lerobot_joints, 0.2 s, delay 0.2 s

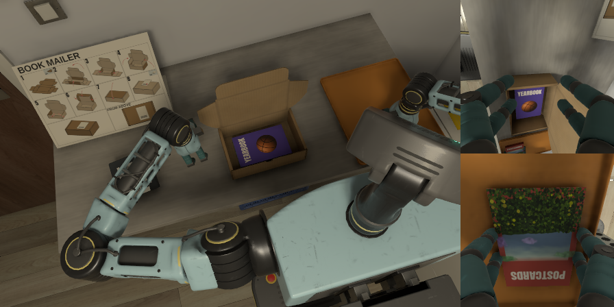R joints 37 76 -64 110 70 -71 -146, 385 -360 903, -1 0 -100, -100 1 1, 98, tips 19 -57 133, 19 57 133, -19 57 133, -19 -57 133. L joints 49 76 -49 128 78 -81 -129, 430 261 1078, 25 -13 -96, 97 7 25, 58, tips 19 37 131, 19 -37 131, -19 -36 131, -19 37 131. Torso joints 812. Base. Camera -66 210 1977, 44 -4 -90, -26 -96 -9
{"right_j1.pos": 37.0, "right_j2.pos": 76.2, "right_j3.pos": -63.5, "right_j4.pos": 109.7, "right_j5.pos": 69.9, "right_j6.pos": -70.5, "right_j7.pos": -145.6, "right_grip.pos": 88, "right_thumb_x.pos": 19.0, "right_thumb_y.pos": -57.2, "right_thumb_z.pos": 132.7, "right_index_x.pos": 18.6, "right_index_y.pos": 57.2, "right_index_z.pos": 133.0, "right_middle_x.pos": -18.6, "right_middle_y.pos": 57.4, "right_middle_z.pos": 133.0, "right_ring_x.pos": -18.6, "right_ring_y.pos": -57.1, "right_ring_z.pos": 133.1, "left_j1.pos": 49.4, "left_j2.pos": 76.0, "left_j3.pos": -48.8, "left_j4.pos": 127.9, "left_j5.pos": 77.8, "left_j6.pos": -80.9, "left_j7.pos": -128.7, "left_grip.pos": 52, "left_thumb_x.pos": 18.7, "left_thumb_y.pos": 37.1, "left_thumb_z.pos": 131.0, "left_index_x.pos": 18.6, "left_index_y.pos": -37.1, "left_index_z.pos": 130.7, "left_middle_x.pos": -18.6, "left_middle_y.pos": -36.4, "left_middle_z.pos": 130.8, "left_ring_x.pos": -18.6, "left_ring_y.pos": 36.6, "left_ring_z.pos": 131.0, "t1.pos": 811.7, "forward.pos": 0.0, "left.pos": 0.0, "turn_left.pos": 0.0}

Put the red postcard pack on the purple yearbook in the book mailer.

{"right_j1.pos": 39.9, "right_j2.pos": 80.3, "right_j3.pos": -60.3, "right_j4.pos": 114.9, "right_j5.pos": 74.2, "right_j6.pos": -75.4, "right_j7.pos": -145.1, "right_grip.pos": 74, "right_thumb_x.pos": 18.9, "right_thumb_y.pos": -21.3, "right_thumb_z.pos": 133.4, "right_index_x.pos": 18.6, "right_index_y.pos": 0.2, "right_index_z.pos": 127.9, "right_middle_x.pos": -18.6, "right_middle_y.pos": 0.3, "right_middle_z.pos": 128.1, "right_ring_x.pos": -18.6, "right_ring_y.pos": -0.5, "right_ring_z.pos": 127.9, "left_j1.pos": 49.4, "left_j2.pos": 76.0, "left_j3.pos": -48.8, "left_j4.pos": 128.0, "left_j5.pos": 77.8, "left_j6.pos": -80.9, "left_j7.pos": -128.7, "left_grip.pos": 52, "left_thumb_x.pos": 18.7, "left_thumb_y.pos": 37.3, "left_thumb_z.pos": 131.0, "left_index_x.pos": 18.6, "left_index_y.pos": -37.2, "left_index_z.pos": 130.4, "left_middle_x.pos": -18.6, "left_middle_y.pos": -36.6, "left_middle_z.pos": 130.7, "left_ring_x.pos": -18.6, "left_ring_y.pos": 36.7, "left_ring_z.pos": 130.9, "t1.pos": 811.9, "forward.pos": -0.1, "left.pos": 0.0, "turn_left.pos": 0.0}
